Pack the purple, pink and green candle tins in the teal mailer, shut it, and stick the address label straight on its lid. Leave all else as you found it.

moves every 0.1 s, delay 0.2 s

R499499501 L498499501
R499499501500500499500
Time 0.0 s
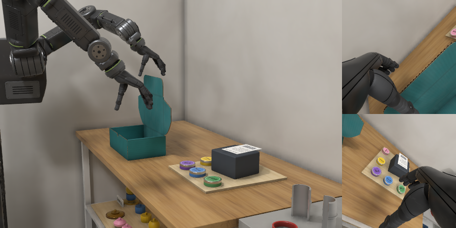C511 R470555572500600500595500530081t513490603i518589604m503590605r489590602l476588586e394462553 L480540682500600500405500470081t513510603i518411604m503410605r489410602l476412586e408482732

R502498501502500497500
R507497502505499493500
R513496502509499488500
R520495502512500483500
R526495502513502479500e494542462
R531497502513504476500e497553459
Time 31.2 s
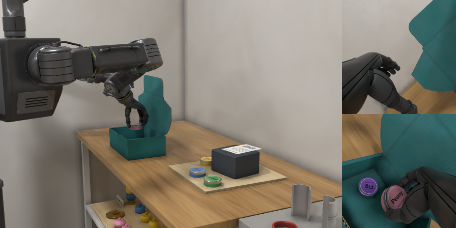C511 R463589668500600500574500568048t512511605i517571605m504572605r489565602l477567592e480517590 L447562716555583510419556484072t513503605i518418605m503418605r490418602l477419589e336515688

R500510498
R500522498
R500535499
R499542499t503535490i499479497r500496499e492526508
R499541499
R499536498
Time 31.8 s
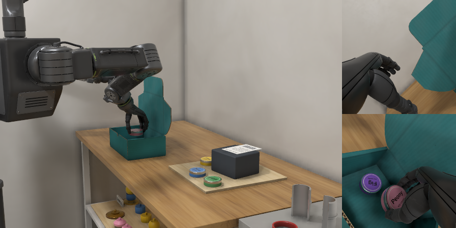C511 R463600668500600499574500568048t512511605i517571605m504572605r489565602l477567592e478524591 L447562716555583510419556484072t513503605i518418605m503418605r490418602l477419589e336515688

R500528498e495525502
R500521498e498525498
R500512498e500519496
R500506498e499511499
hold
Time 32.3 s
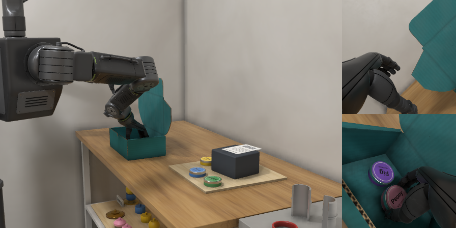C511 R462611668500600500574500568048t513511605i517571605m504571605r489564602l477567592e477532592 L447562716555583510419556484072t513503605i518418605m503418605r490418602l477419589e336515688

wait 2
R500499499t501518497i500489499m500493499r500499500
R500497499t501500500i500499500m500499500r500499500
R500495499t500499500i500501500m500501500r500501500l500501500
R500491498t500499500i500502500m500502500r500502500l500502500
R500480498t499499500i500503500m500503500r500503500l500503500
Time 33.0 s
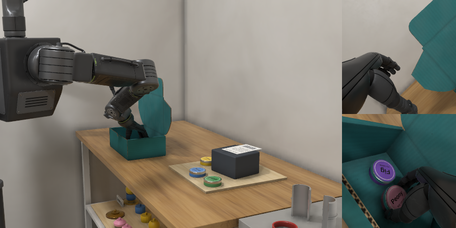C511 R463612668500600500574500568051t513509605i517572605m503572605r488564602l477567592e477534591 L447562716555583510419556484072t513503605i518418605m503418605r490418602l477419589e336515688

R500467498t500499500i500503500m500503500r500504500l500504500
R500452498t500491499i500508500m500508500r500511500l500509499e507471497
R501443496t500488500i500512500m500512500r501514500l500512497e510464493
R506445483i500509500m500508500r501512500
R511454468t500495500i500503500m500503500l500505498e520462474
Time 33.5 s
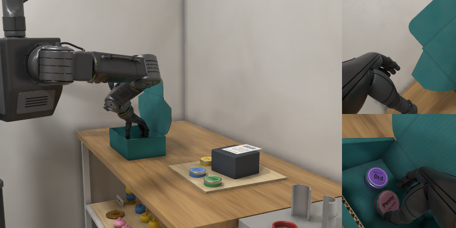C511 R463602668500600500574500568058t513506605i517576606m503576606r488570602l477573592e479528590 L447562716555583510419556484072t513503605i518418605m503418605r490418602l477419589e336515688

R517470452t499500500i500497500m500498500e525463462
R521485442t500501500i500498500m500497500r500501500e527473454
R523495436i500498500e527484448
R524499435e525490444
R524500434i500499500
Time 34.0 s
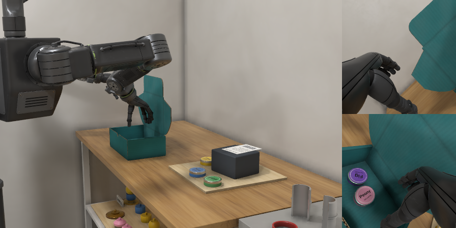C511 R469585652500600501573499568073t513497605i517583606m503582606r489582602l477582589e491512573 L447562715555583510419556484072t513503605i518418605m503418605r490418602l477419589e336515688

R523500435
R523500434
R524500435
R528500436
R532501439
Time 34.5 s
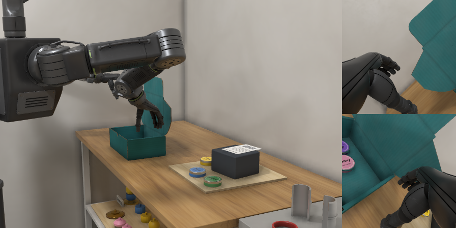C511 R480585625500600501573499568072t513497605i517582606m503582606r489582602l476582589e499511545 L447562716555583510419556484072t513503605i518418605m503418605r490418602l477419589e336515688

R537501442
R540501445e485519422
R542500446
R544500447
R545500448
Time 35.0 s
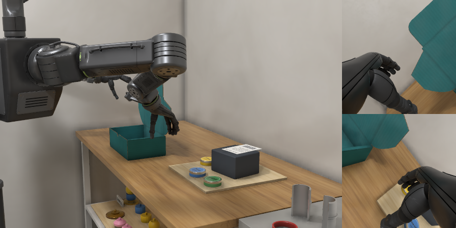C511 R493585603500600500573500568072t513497605i517582606m503582606r489582602l476582589e497515518 L447562715555583510419556484072t513503605i518418605m503418605r490418602l477419589e336515688

R545500449
R544500449
R544499448
R544500448
R543503450
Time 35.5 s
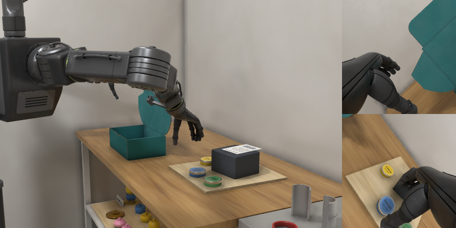C511 R515585579499600500573500568072t513497605i517582606m503582606r489582602l476582589e483522489 L447562715555583510419556484072t513503605i518418605m503418605r490418602l477419589e337515688

R535519458
R526534469
R515542482
R507539492
R501526497
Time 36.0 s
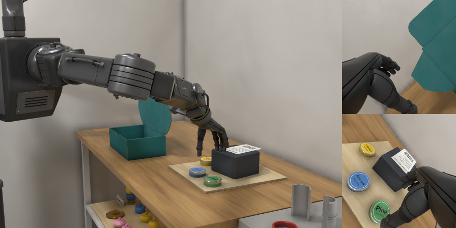C511 R531592562499600500573500568072t513497605i517582606m503582606r489582602l476582589e479524484 L447562715555583511419556484072t513503605i518418605m503418605r490418602l477419589e337515688

hold
hold
hold
hold
hold
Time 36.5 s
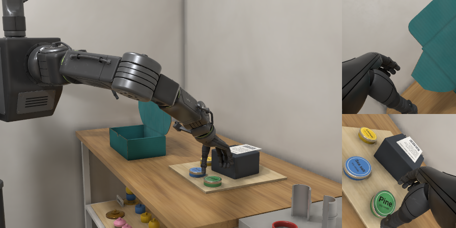C511 R532601561500600500574500568072t513497605i517582606m503582606r489582602l476582589e481524486 L447562715555583511419556484072t513503605i518418605m503418605r490418602l477419589e337515688

hold
hold
R498499501
hold
hold
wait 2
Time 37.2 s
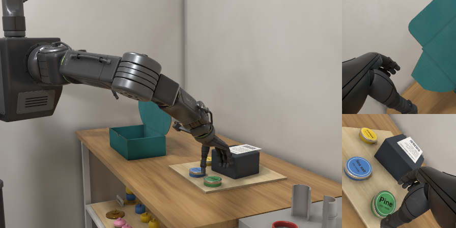C511 R532601561500600500574500568072t513497605i517582606m503582606r489582602l476582589e481524486 L447562715555583510419556484072t513503605i518418605m503418605r490418602l477419589e337515688

R498513500t500505500i500496500m500495500r500494500l500495502
R498525501t500511500i500490500m500490500r500489500l500490503
R498529501t500511500i500490500m500489500r500488500l500490503
R499523500t500511500i500490500m500488500r500488500l500492501
R498513500t500510500i500490500m500495500r500495500l500495500
R498506499t499500500i500501500m500500499r500497500l500496500
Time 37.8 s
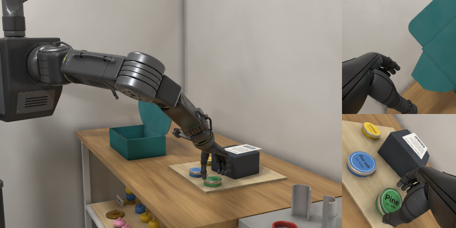C511 R531608561500600500574500568053t513507605i517572606m503572606r489571602l476573592e484525490 L447562715555583511419556484072t513503605i518418605m503418605r490418602l477419589e337515688

Rt501515499i500495500m500497499
Rt502529494i500487498m500492498
Rt504539489i499480497m501488498
R500498500i499480497
R500487500t503538488i499477496m501484497r500497500l500497500
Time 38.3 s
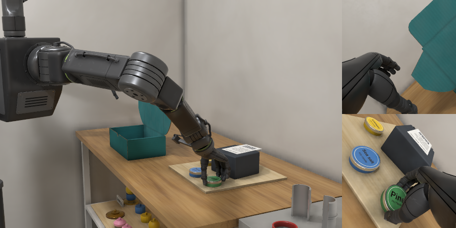C511 R531611561500600500574500568049t513510605i518571606m503571605r489566602l476568592e484525491 L447562715555583511419556484072t513503605i518418605m503418605r490418602l477419589e337515688

R500473500
R498455500t503537488
R495444502r500495499
R487444511
R478451523
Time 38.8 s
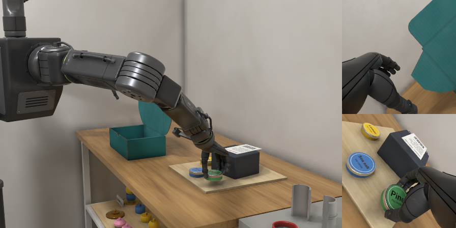C511 R531601561500600500574500568048t513511605i518571606m503571605r489565602l476565592e480524485 L448562715555583510419556484072t513503605i518418605m503418605r490418602l477419589e336515688

R469466535
R462481543
R457492547t501536489
R456497548
R455499548
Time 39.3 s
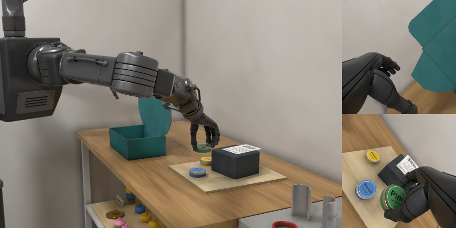C511 R522585571500600500574500568048t514511605i518571606m503571605r489563602l476565592e481523486 L447562715555583510419556484072t513503605i518418605m503418605r490418602l477419589e337515688

R455499548t501535489i499478496m501485497
R455499548t501534490i499479496m501486497r501497500
R455499548t500533490
R456499549i499480497e526497563
R457499550e521495569
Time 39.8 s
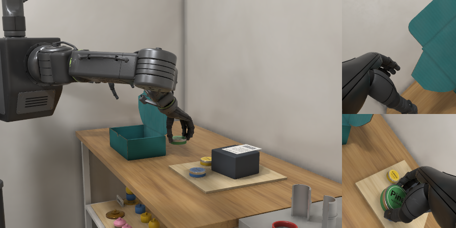C511 R503585592500600500574500568048t514510605i518571605m503570605r489563602l476565592e492522502 L447562715555583511419556484072t513503605i518418605m503418605r490418602l477419589e337515688

R461499552e517495572
R466499555e511497573
R471499558e505494574
R476499560e498485575
R480499561e492485572
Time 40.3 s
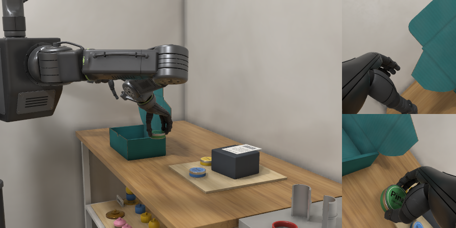C511 R484585616500600499574500568048t513510605i518570605m503570605r489563602l476565592e500520538 L447562715555583511419556484072t513503605i518418605m503418605r490418602l477419589e336515688

R482500561e487492568
R483503561e483501563
R484507559e480508559
R486510550e481513548
R490511539e484512535
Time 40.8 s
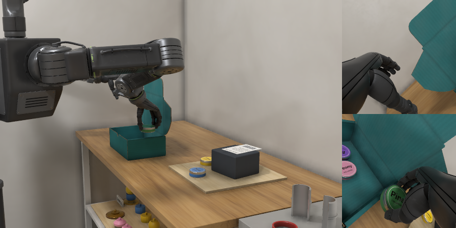C511 R476586643500600499574501568048t513510604i518570605m503570605r489563602l476565592e494517567 L447562716555583510419556484072t513503605i518418605m503418605r490418602l477419589e336516688

R494508523
hold
hold
hold
hold
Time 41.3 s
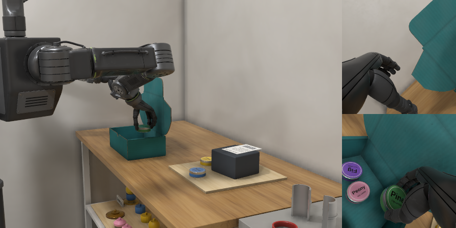C511 R472589656500600499574500568048t513510604i518570605m503570605r489563602l476565592e489520576 L447562716555583510419556484072t513503605i518418605m503418605r490418602l477419589e336515688

Rt502533491m501487498
hold
hold
R501499497
hold
hold
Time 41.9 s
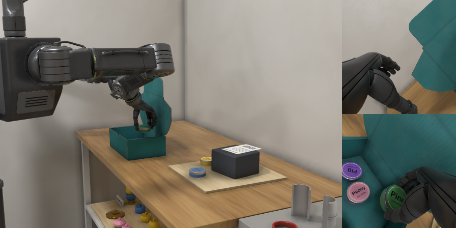C511 R472589656500600500574500568048t513510605i518570605m503570606r489563602l476565592e490521576 L447562716555583510419556484072t513503605i518418605m503418605r490418602l477419589e336515688

hold
hold
R500511498
R500523498
R500536498
R500541499e495523506
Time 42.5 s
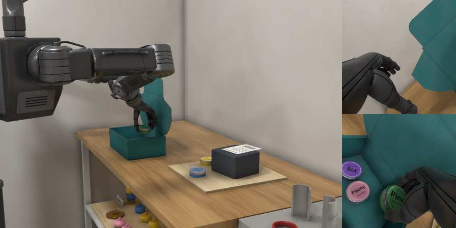C511 R472591655500600500574500568048t513510605i518570605m503570606r489563602l476565592e490521576 L447562716555583510419556484072t513503605i518418605m503418605r490418602l477419589e336515688

R500540499
R500535498
R500528498
R500522498
R500513498
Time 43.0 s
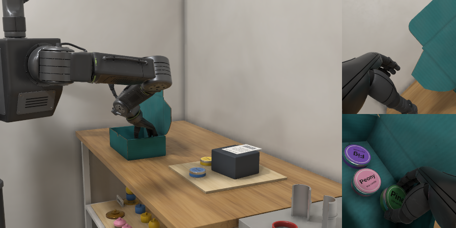C511 R472609655500600500574500568048t513510605i518570605m503570606r489563602l476565592e487532578 L447562716555583510419556484072t513503605i518418605m503418605r490418602l477419589e336515688

R500506499
hold
hold
hold
R500499499t501525495i498486498m501490498r500498500
R500497499t500509500i499495500m500497500r500499500
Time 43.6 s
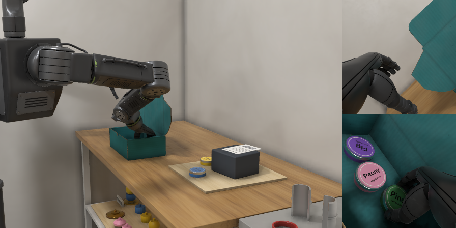C511 R472612655500600500574500568048t513510605i518570605m503570606r489563602l476565592e487534579 L447562716555583510419556484072t513503605i518418605m503418605r490418602l477419589e336515688

R500495499t500499500i500501500m500501500r500501500l500501500
R499491498t500499500i501501500r500502500l500502500 L501498496500500499500
R497481497t500499500i500502500m500502500r500503500l500503500e503488498 L505496487502498495500
R495469496t500499500i500502500m500503500r500503500l500503500e504480498 L509493476503496491500
R492455495t500495499i500506500m500506500r500507500l500507500e506472496 L513490467505493487500e492537498
R492446493501500499500t500490499i500510500m500510500r500514500l501510499e506466494 L515486462507491483500e494574489
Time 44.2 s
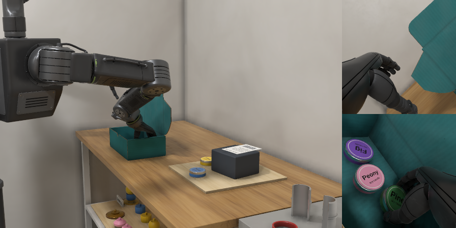C511 R472609655500600500574500568053t513507605i518572605m503572606r489565602l476567592e487533578 L448562714556582511420558484072t513503605i518418605m503418605r490418602l477419589e336518688

R497442486503501496500t500490500i500511500m500510500r500515500l501511497e507455490 L519482457508490479500e503583484
R505443477506501492500i500506500m500505500e506444485 L519481454508489476500e509592477
R514450467509502488500t500498501i499500500m500501500l500505498e508448475 L516482456508487476500
R521458460512502485500e506453471 L517483456507488476500
R525464456514503483500t500501500i500498500e508464464 L519484454507489477500
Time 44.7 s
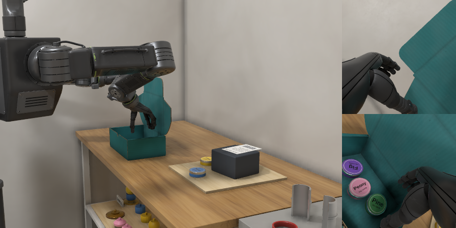C511 R471588652504600504574494567075t513496604i518584605m503583606r489581603l477578591e490516575 L456556699571566524436575483072t513503605i518418605m503418605r490418602l477419589e335544684

R527466455514503482500e510475459 L522485454507489478500
R527467455514503482500e505472462 L531487457508491479500
R526468457514503482500e491455478 L541491463508492480500
R523472462513502484500e479442493 L545495473506495484500
R520475469509502488500e483454490 L542499482505498489500
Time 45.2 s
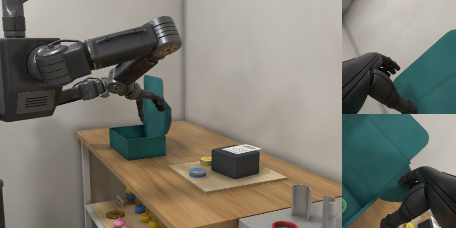C511 R483570633530592525570461559073t513497605i518582606m503582606r489582602l477582589e493497557 L468548680583534544470594485072t513503605i518418605m503418605r490418602l477419589e354575667

R513483480505501493500e491475489 L528500490
hold
R502497496 L505500497
hold
hold
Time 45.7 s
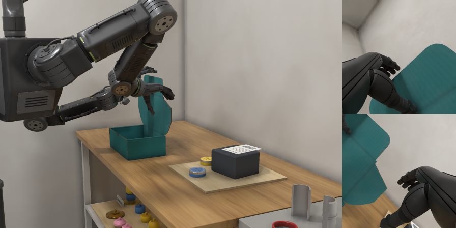C511 R490562624542584535565446553073t513497605i518582606m503582606r489582602l477582589e489485554 L481547675585521548482598490072t513503605i518418605m503418605r490418602l477419589e367579659

hold
hold
L498508499
L496516498500500499500t500500499
L490518496
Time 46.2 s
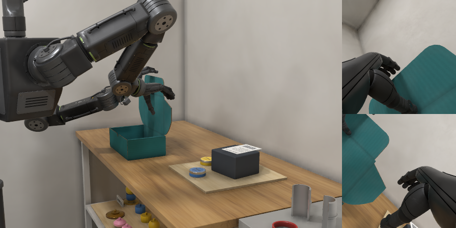C511 R490562624542584534565445553073t513497605i518582606m503582606r489582602l477582589e489485554 L481548674585521548482598490072t513503605i518418605m503418605r490418602l477419589e367579659

L484515493
L478513491499500501500
L476515490498500503500i500504501r500504501
L474519489497500506500t500500501i500507502m500504501r500507501
L474525489496500508500i500510503m500506501r500509502
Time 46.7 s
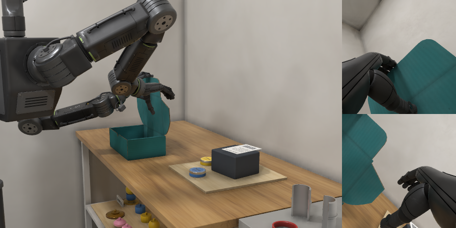C511 R490562623542584534565445553073t513497605i518582606m503582606r489582602l477582589e489485554 L476553672585520548483598490077t513503604i518412603m503414605r489412601l477419589e362582657

L475531489493500513500i500513504m500507501r500512502
L478535491490500517500i500518505m500509501r500514503e474498505
L482532493489500520500i500517504r501514502e481493511
L486526494489500521500i500512502m500505500e488489515
L491523494489500522500e497487517
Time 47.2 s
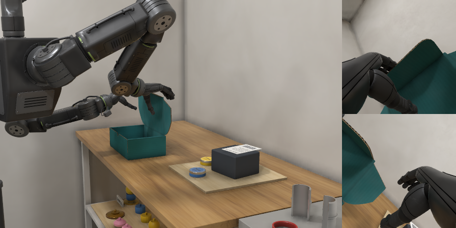C511 R490562624542584534565446553073t513497605i518582606m503582606r489582602l477582589e489485554 L464565667580540545466592480071t513503605i518420606m503420606r489420602l477419589e348583657

L496521497489500521500i500506500r500503500
L498516498490500519500m500501500r500499500
L496509500492500515500i500505500r500494500
L483496505495501510500i500504500m500501500r500493500
R500499500 L471486514497502506500i500502500
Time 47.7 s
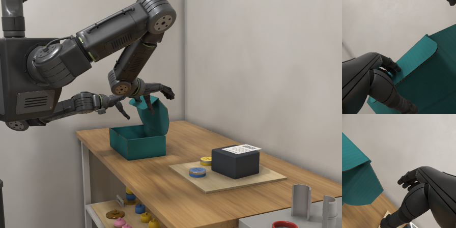C511 R490562624542584534565445553073t513497605i518582606m503582606r489582602l477582589e489485554 L461573665565566537443575467069t513503605i518422606m503420605r490423603l477419589e349578663

R503500503 L474483532498505504500m500499500r500498499
R507501506501501499500 L486486549499507504500i499499500m500498500e473458532
R513503510502502498500 L498489562498509504500i499499500m500497500
R518505513502503497500 L504490568498509505500i499498500m500498500
R522505515502503497500e505514506 L505490570498510505500i499498500
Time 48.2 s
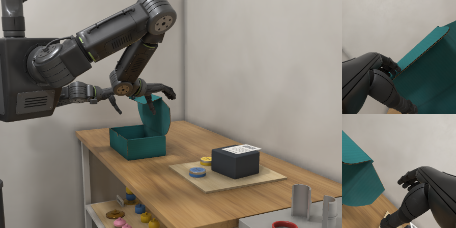C511 R492562625543583535565445552073t513497605i518582606m503582606r489582602l477582589e490486554 L454569676562572531435570469070t513503605i518422606m503420605r490418602l477419589e340569671

R524505516502503497500e508519502 L504490569498510504500
R525504517502503497500e511524498 L505490569498509504500
R526504517e510525498 L510491566498509504500
R525504515502502498500e510525497 L524493558498506503500i501499500
R522504513502502498500e509524497 L536495548499504501500
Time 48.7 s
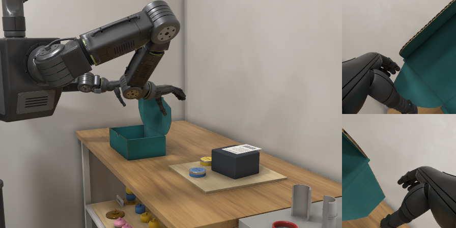C511 R503565633548581535565441548073t513497605i518582606m503582606r489582602l477582589e493494556 L457567707560578518425563478072t513503605i517420606m503418605r490418602l477419589e339544685

R518503510e507521498 L541497533
R514502508501501499500e505517499 L538497521502500500500
R508501504501501499500 L525497510
hold
hold
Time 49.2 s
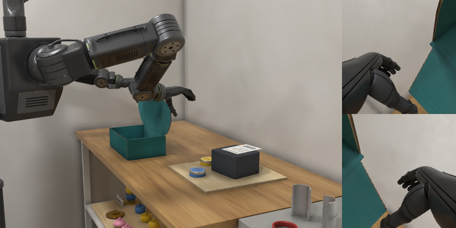C511 R511566638550579535565439545073t513497605i518582606m503582606r489582602l477582589e496502555 L471566722560579515424562480072t513503605i518419606m503418605r490418602l477419589e358528688

L500500499
hold
hold
hold
hold
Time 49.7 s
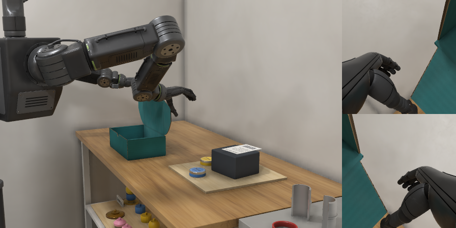C511 R511566639551579535565439545073t513497605i518582606m503582606r489582602l477582589e496502555 L472566722560579515424562480072t513503605i518419606m503418605r490418602l477419589e360528688

L499499497
hold
R499499499
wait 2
R497499503 L501500495
R495499506e501508504 L502500491
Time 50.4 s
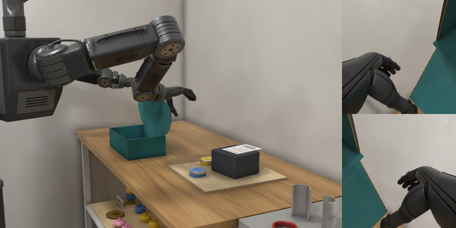C511 R511566639551579535565439545073t513497605i518582606m503582606r489582602l477582589e496502555 L472566722560579515424562480072t513503605i518419606m503418605r490418602l477419589e360528688

R493500506e501510505 L501501490
R492500503e502511502 L497501490
R491500501 L495500490
R489500499 L494500490
R488500499e497497509 L493500490t504500500
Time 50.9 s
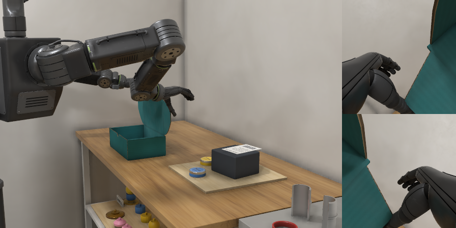C511 R509566640551579535565439545073t511497604i518582606m503582606r489582602l477582589e496505556 L472567719560579516424562480072t510503605i518419606m503418605r490418602l477419589e359531688

R487500500t505500500e493490516 L492500489t506500500
R484500500e485473527 L490500487t508500500
R481501499500500501500t508501501e478465534 L488500486499499501500t510499501
R479502500499500505500t510502501e480470528 L487502484496500504500t512498501
R479504502498501510500t512502502e488482515 L488504481493500508500t513498501
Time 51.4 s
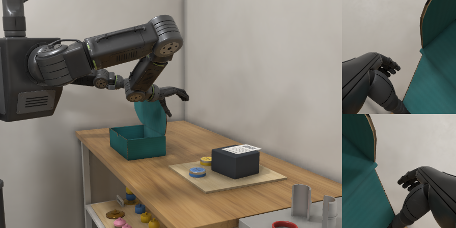C511 R503567640550579535565439546074t506496603i518582606m503582606r489582602l477582589e494502559 L468567716560579516424561481073t506504603i518419606m503418605r490418602l477419589e353535688

R479505506497500515500t512502501e495492505 L492506478490501512500t511498501
R479507510497498519500t510502501e498497501 L495508475488502515500
R480506516498496519500 L499507472487504514500
R481505520500495517500e503507500 L501505471488505512500e514474501
R482502522501494512500t502501500e506515500 L504502470491506508500t501499500
